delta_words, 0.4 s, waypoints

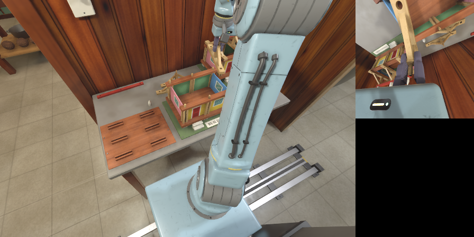R 150 338 577, -3 100 1, -99 -3 -14, 13. Base. Camera 611, 0 81 58, 100 0 0

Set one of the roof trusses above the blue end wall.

R right 40 down 44 near 23 ccw 17 tipright 2 close 13 B500500500
